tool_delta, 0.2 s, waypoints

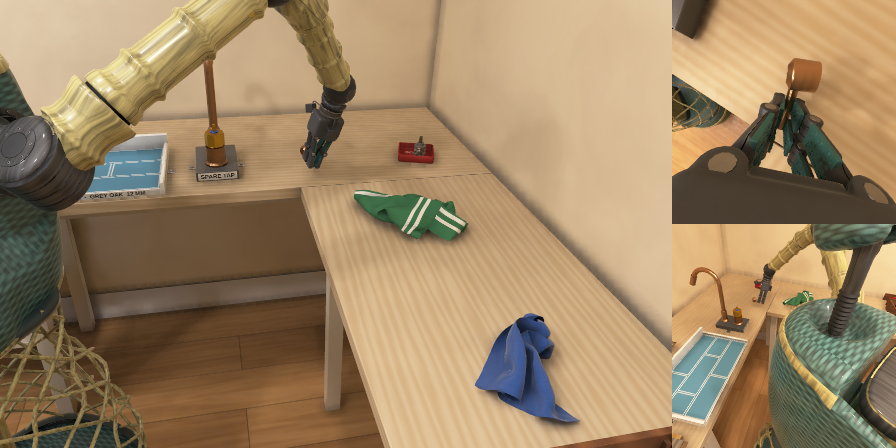R -50 685 1492, -31 94 12, 87 23 45, 11. Base. Camera 1604, 1 52 86, 100 -3 0

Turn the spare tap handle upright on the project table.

R526482503518513522489 B500500500
